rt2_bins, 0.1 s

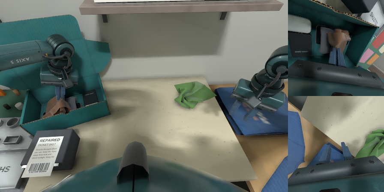R 363 -343 105, 0 -1 -100, 59 81 0, 34. L 494 306 88, -12 36 -92, -30 87 38, 2. Base. Head -3 48. Camera 108 -4 499, 67 -4 -74, -5 -100 0

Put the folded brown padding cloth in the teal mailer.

0 128 128 128 128 128 128 177 129 125 125 132 129 128 255 128 128 128 128 128
